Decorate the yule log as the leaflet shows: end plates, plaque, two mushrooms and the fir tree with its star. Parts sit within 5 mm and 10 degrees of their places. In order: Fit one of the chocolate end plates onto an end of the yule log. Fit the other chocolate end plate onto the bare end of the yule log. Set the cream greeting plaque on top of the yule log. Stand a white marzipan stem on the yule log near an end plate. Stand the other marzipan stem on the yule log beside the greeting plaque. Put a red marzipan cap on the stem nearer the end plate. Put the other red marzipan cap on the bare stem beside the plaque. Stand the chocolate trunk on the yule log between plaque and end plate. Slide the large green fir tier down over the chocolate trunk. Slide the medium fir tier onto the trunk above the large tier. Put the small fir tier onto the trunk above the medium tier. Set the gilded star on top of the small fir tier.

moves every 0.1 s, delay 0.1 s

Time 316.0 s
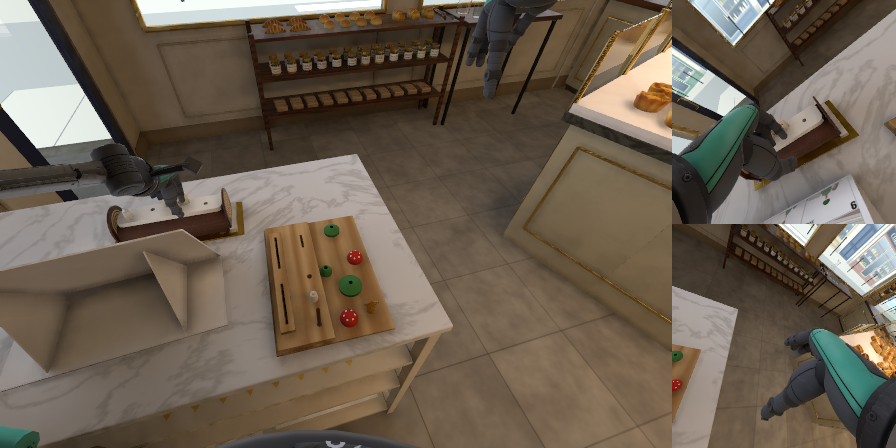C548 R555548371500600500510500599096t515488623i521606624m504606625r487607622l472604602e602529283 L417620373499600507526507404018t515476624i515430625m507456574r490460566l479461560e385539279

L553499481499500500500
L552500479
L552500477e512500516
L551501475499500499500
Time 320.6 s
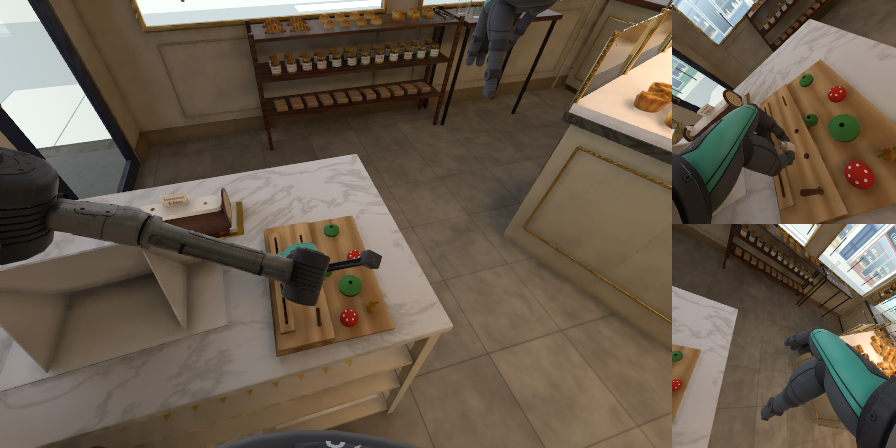C548 R554548371500600500510500599096t515488623i521606624m504606625r487607622l472604602e602529283 L485631336500600504527504404004t515467624i516440625m507456567r490460560l479461554e413550303

L462469519i502511496m500500497r500499498l500499498e463477483
L457476522e462481478
L453483524m500500497r499499498l500499498e465483476
L452488525
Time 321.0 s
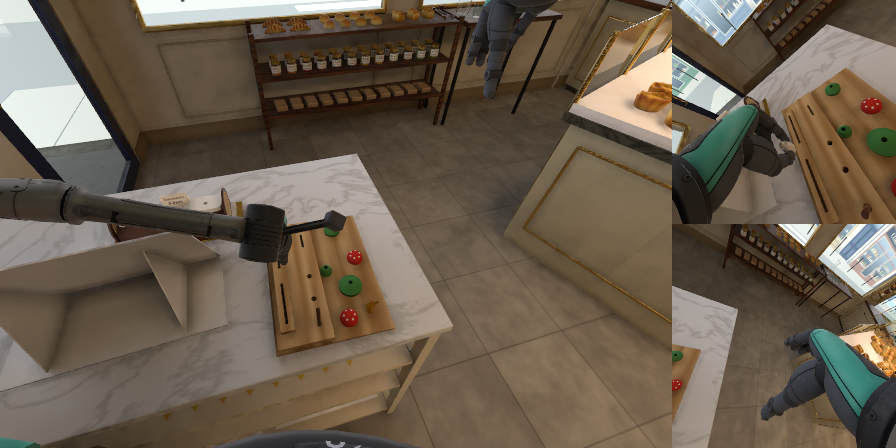C548 R555548371500600500510500599096t515488623i521606624m504606625r487607622l472604602e602528283 L469621345500600504527504404004t515467624i516440625m507456564r490459558l479460552e399542294

L452491525
L452493525m500499499r500498499l500499499
L451495525
L451497526
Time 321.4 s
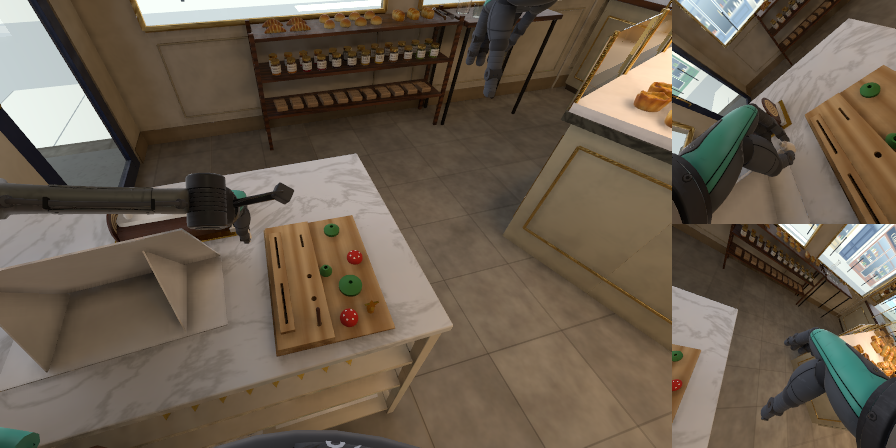C548 R555548371500600500510500599096t515488623i521606624m504606625r487607622l472604602e602528283 L449617355500600504527504404004t515467624i516440625m507455563r490458556l478459551e389539284

L451499526e487495483
L451499526e490495486
L451499526e491496487
L450500525e494499491
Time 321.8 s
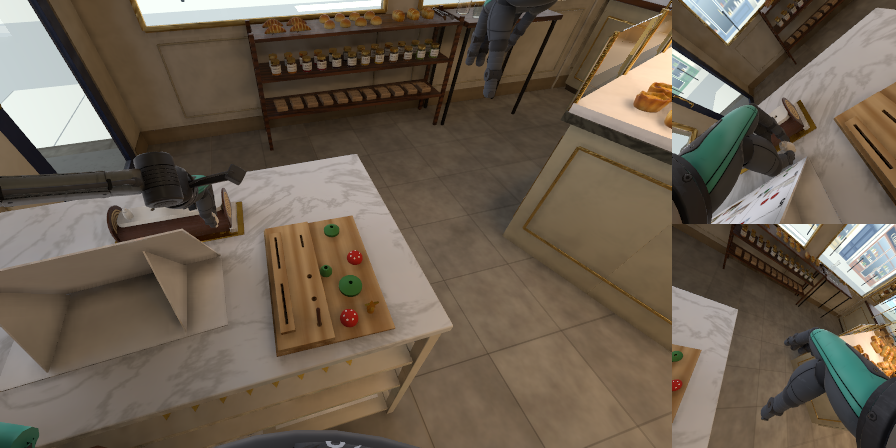C548 R555548371500600500510500599096t515488623i521606624m504606625r487607622l472604602e602529283 L429617365500600504527504404004t515467624i516440625m507455563r490457556l478459551e384538278

L451500525e496498494
L450500526
L451500526
L451502526
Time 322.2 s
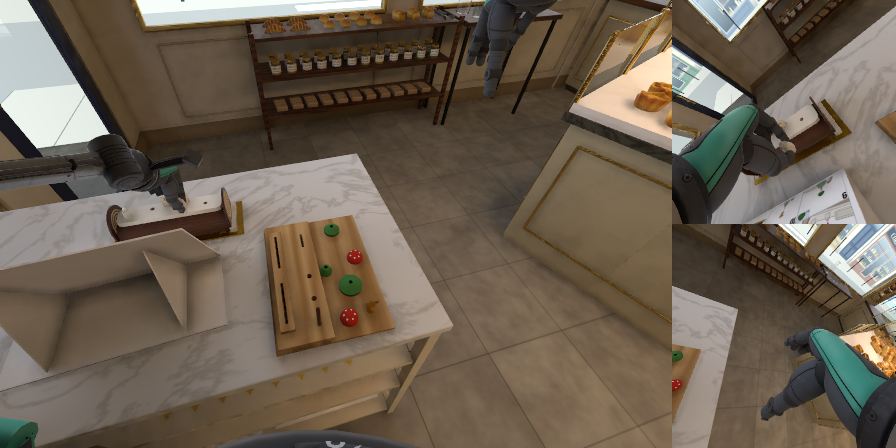C548 R555548371500600500510500599096t515488623i521606624m504606625r487607622l472604602e602528283 L408617375500600504527504404004t515467624i516440625m507455563r490457556l478459551e384537277

L451504526
L451507525
L455515523t503488497
L461521521
